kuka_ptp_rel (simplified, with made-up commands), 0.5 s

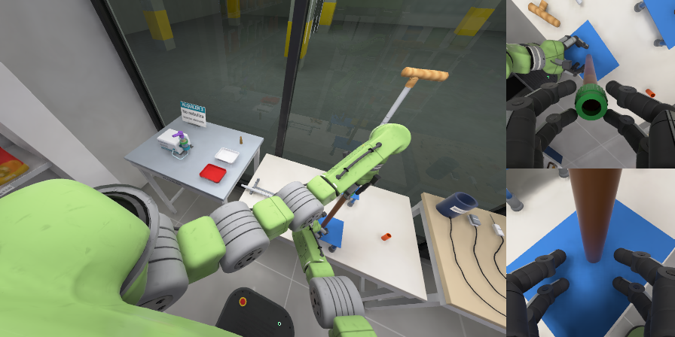R joints -28 -1 50 19 113 73 -17, 568 -124 821, 47 -47 -74, -71 -71 0, 51, tips 19 -34 147, 18 33 147, -18 34 147, -18 -34 147. L joints -34 60 5 49 61 -149 -124, 585 -149 1129, 2 -2 -100, 77 -64 2, 31, tips 19 24 147, 18 -24 147, -18 -23 146, -18 23 147. Torso joints 823. Base. Camera 102 33 1668, 60 28 -75, 42 -91 0

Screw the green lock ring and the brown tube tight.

R: GRIP(51.9)
R: SET_ring({ring_x 0.0, ring_y -1.1, ring_z 0.1})
L: PTP_REL {A1 -0.47, A2 -3.29, A3 10.76, A4 -10.19, A5 -5.17, A6 4.79, A7 60.56}
L: GRIP(29.0)
